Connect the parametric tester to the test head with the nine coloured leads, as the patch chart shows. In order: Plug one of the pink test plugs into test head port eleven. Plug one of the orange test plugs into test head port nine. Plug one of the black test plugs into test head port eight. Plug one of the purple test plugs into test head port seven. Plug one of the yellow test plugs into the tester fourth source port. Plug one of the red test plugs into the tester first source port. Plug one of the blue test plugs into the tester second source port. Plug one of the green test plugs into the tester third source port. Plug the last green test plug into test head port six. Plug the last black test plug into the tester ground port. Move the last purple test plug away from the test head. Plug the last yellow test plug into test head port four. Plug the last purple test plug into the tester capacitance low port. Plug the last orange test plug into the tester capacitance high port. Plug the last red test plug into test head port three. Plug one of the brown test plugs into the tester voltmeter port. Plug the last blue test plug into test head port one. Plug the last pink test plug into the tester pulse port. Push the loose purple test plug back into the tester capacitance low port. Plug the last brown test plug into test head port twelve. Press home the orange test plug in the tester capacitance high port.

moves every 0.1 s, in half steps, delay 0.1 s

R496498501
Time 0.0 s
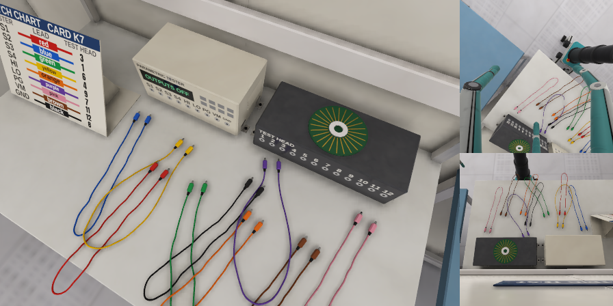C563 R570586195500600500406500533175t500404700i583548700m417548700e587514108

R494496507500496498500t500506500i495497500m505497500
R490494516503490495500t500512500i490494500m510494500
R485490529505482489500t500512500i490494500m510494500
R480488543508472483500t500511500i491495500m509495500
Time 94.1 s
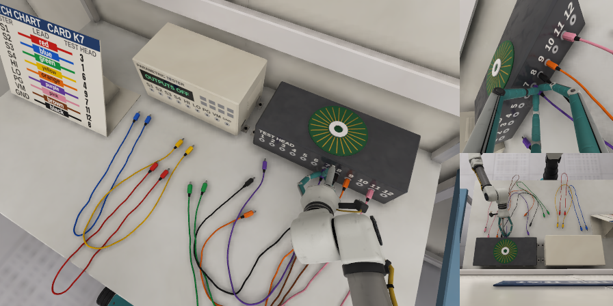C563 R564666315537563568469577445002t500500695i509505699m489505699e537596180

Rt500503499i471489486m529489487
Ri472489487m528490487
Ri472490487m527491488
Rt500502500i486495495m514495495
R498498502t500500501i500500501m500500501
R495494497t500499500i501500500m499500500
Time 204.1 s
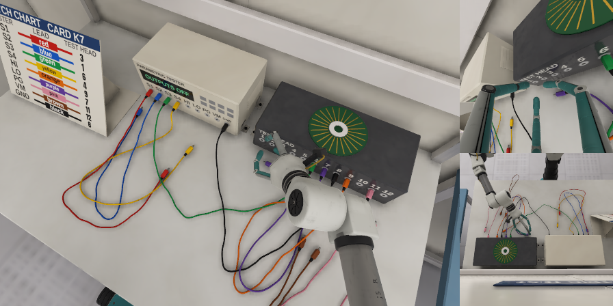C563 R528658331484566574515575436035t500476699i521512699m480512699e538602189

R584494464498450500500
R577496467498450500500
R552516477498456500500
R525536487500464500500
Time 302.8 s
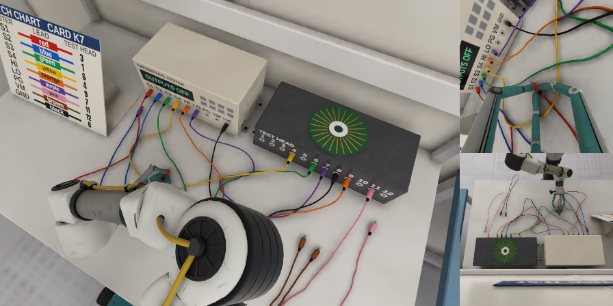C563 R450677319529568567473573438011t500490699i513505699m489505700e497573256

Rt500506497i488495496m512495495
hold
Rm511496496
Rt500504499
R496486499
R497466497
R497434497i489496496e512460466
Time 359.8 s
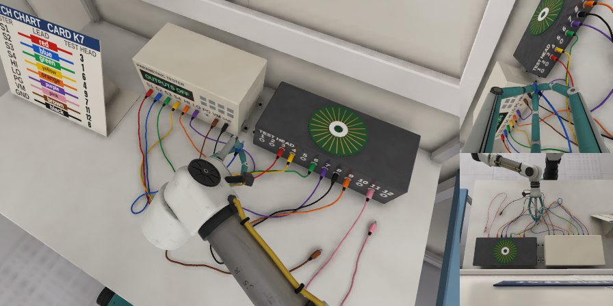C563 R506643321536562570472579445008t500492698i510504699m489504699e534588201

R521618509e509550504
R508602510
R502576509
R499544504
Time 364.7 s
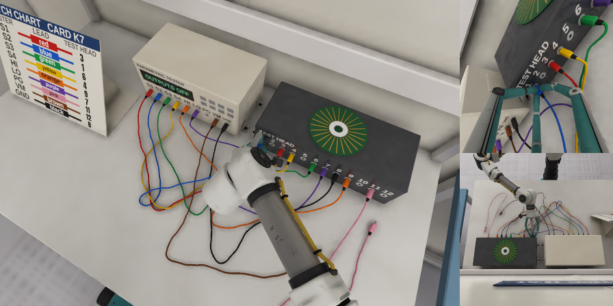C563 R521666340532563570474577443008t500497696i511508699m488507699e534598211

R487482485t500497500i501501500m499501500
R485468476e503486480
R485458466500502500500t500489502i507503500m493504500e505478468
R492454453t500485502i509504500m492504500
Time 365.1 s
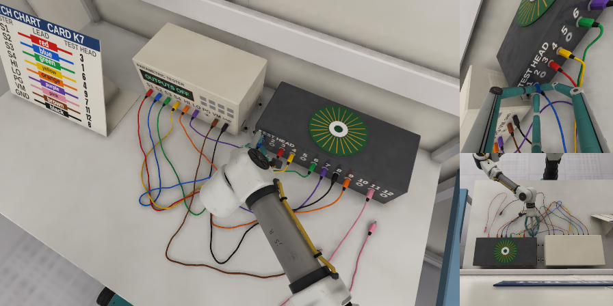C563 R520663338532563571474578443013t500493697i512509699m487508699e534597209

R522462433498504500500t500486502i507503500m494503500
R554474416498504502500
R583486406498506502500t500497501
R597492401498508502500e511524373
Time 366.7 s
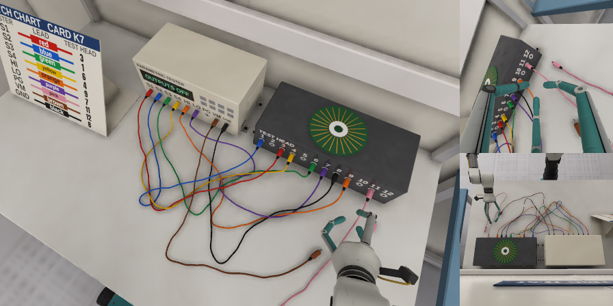C563 R576657279541567562463574444035t500476700i520512699m480512699e530610148

R593518427498508502500
R580536457
R553548492498504500500
R528548513
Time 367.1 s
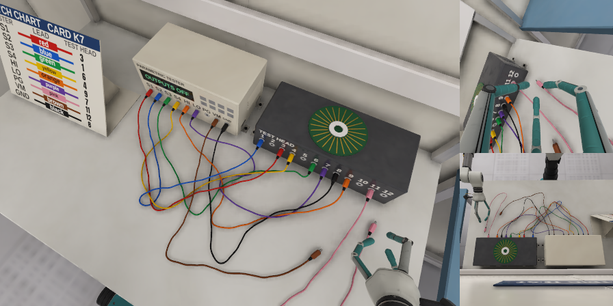C563 R591661268542568560460573445035t500476700i520512699m480512699e527613141

R508532518
hold
hold
hold
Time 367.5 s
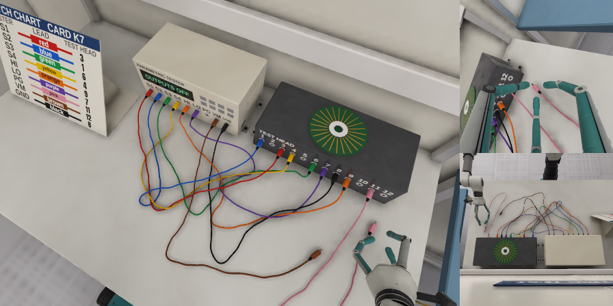C563 R594667270543568559461573445035t500476700i520512699m480512699e528612144

hold
R499504514t500503500i498498500m502499500
R500512529t500505500i497497500m504498500
R503522542500498502500i497497500
R501526548t500503499i497498499m503498499
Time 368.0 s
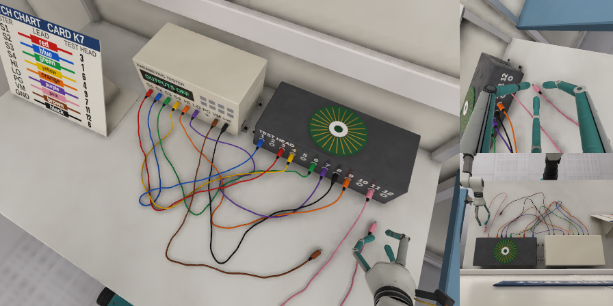C563 R594668272543568559460573445030t500479700i519511699m481511699e529612146

R502528535t500507498i492496498m508495497
R499530524500498500500t500500501i499500500m501500500
R497530512t500498501i501501501
R497526503m496502502
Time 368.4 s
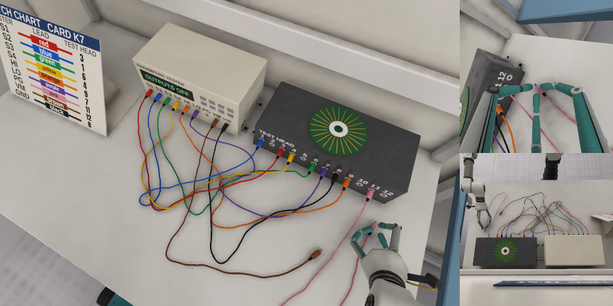C563 R595673279542568560460573444017t500485698i513507698m488507698e532611152

R496518499
R496508499t500503500i498499500m502499500
R496502499t500505500i496498500m504498500
Rt500505500m504498500
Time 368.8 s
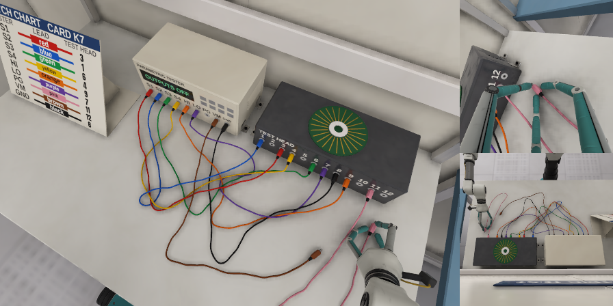C563 R595677279542568560461573444023t500482700i516509699m484509699e532611153

R498502502t500505500i497498500m504498500
Rt500505500i497498500m504498500
Rt500501500i500501500m501500500
R496500499t500503498i495499498m505498498
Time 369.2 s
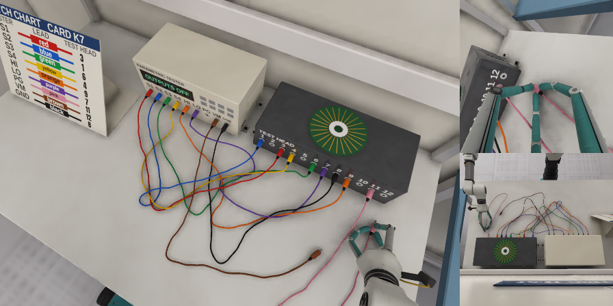C563 R595677279542568560461573444012t500489700i512506699m489505699e532611154

Rt500507497i490496496m510496496
hold
Rt500505498
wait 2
R496474499t500504499i490497497
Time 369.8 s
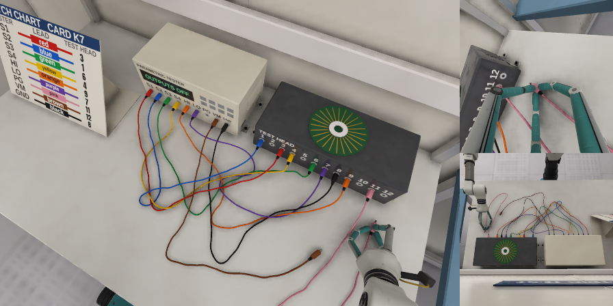C563 R595678279542568560461573444009t500491698i511505698m490504699e532611154

R495448497
R495410497t500503499m510497496
R493382496
R493362496t500502499i491497497m509497497
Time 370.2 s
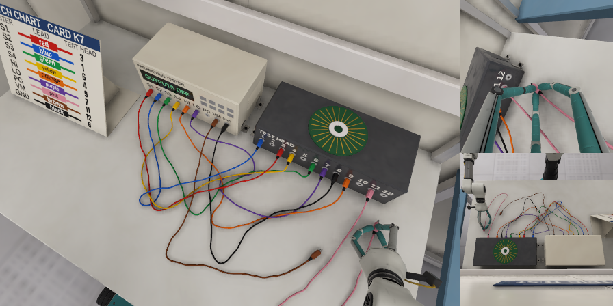C563 R595672279542568560461573444007t500493697i511504698m490504699e532611152

R488356499
R467364509
R439382523502498498500
R411416539
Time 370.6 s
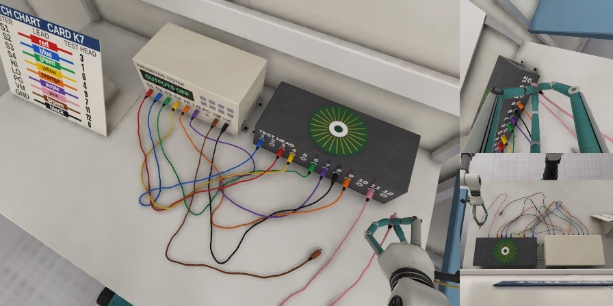C563 R593650279542568560461573444006t500495696i511503698m490503698e532609152

R387450552502496498500
R375476560502496498500
R368492564502496498500e512484536
R366496564502496498500e513480542
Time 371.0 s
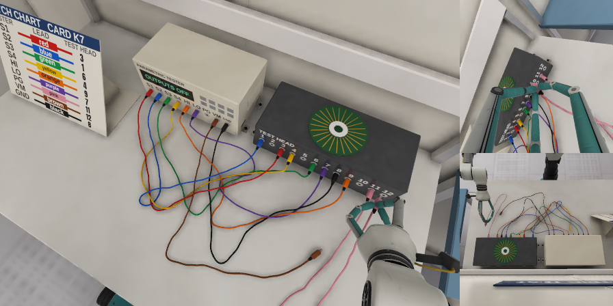C563 R577640286541567562462574444006t500495696i511503698m490503698e533607155

R366498566502496498500e515476551
R366496566502496498500e515476559
R366498564502496498500e515472569
R366498564502496498500e513470577
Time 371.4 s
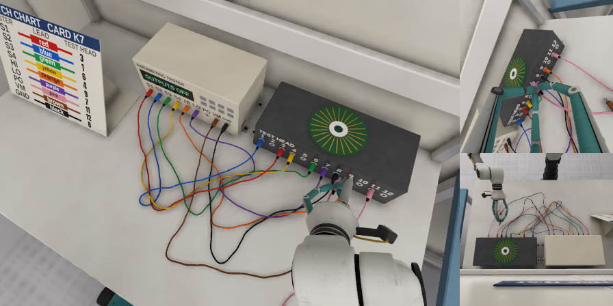C563 R556639297541566563464575445006t500495696i511503698m490503698e535603164

R366496564502496498500e509468584
R368498564502494498500e506468590
R366498566e503466603
R366498564502496498500e497466610
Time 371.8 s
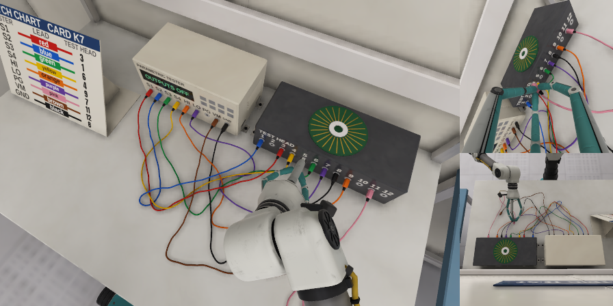C563 R535639308540564565466576445006t500495696i511503698m490503698e537597178

R366498566502496498500e491470613
R366498564504496499500e485468620
R366498564504496499500e478468624
R366498564503496497500e467468628
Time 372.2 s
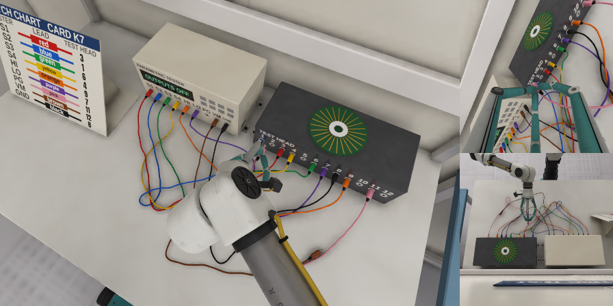C563 R514639319539563567468577445006t500495696i511503698m490503698e535591197

R366498566503496497500e462474631
R366498566502496498500e452478630
R366498564504494499500e446478627
R368504564
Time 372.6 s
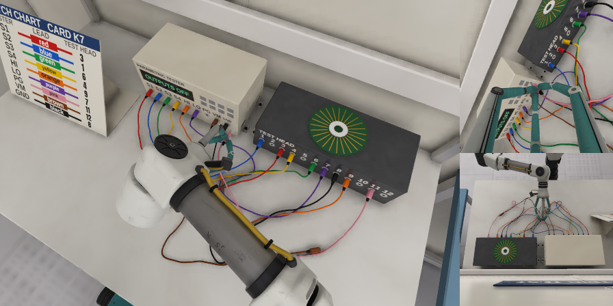C563 R493639330538562569470579446006t500495696i511503698m490503698e529586219

R375514564504496499500
R399544555502496498500
R428582545
R464614533502498498500e475556556
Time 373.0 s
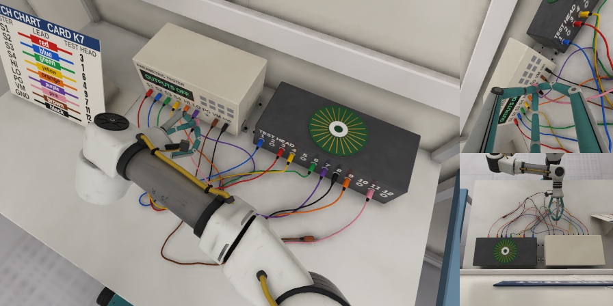C563 R473642340537560571472580447006t500495696i511503698m490503698e518584239

R486622524
R497606512
R501584506
R501552504
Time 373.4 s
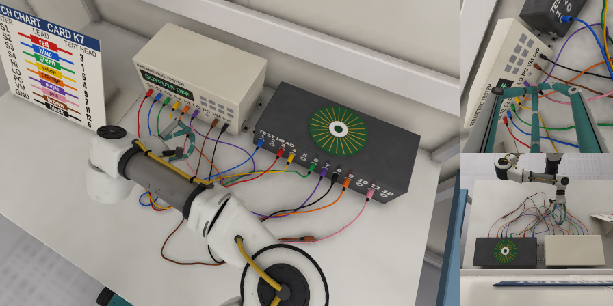C563 R469660345537559571473580447006t500495696i511503698m490503698e515593247

hold
hold
hold
hold
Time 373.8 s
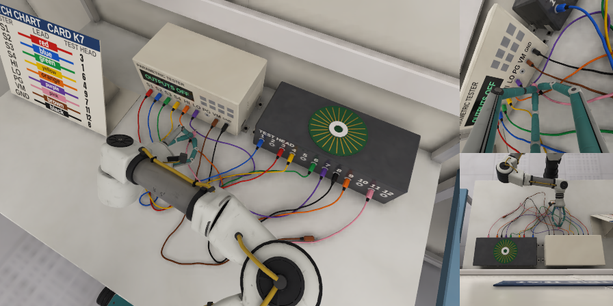C563 R469667346537559572473581447006t500495696i511503698m490503698e515597248

hold
R515496489496502501500
R538496478493502503500
R571494467490504506500e548490433
R596496458486504507500e557490415
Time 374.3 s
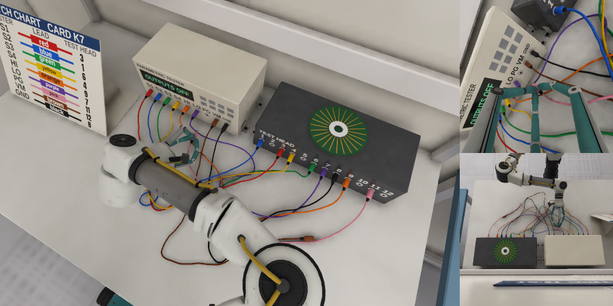C563 R472667344537561570472579446006t500495696i511503698m490503698e516597246

R614500452484504507500e562494399
R616508453484504507500e558504398
R595528462488504508500e546514418
R564544474491504504500
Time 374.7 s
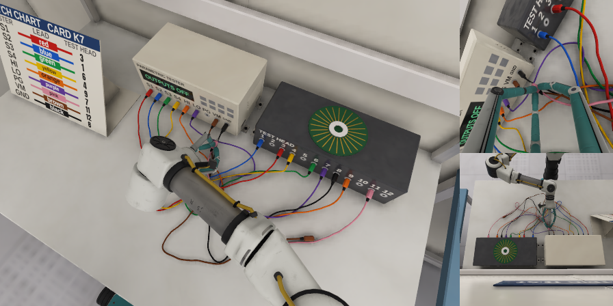C563 R488668337536567565468574441005t500495696i511503698m490503698e526596232

R530548486
R510540494
R500524498500500500500t500501500m510498497
hold
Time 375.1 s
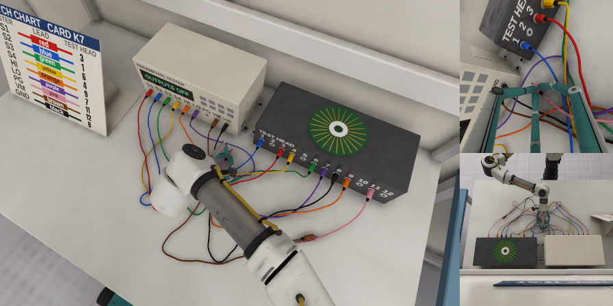C563 R497675334535571561465571438005t500495696i511503698m490503698e529599226

Ri490498497
Rt500501500
hold
R498500500
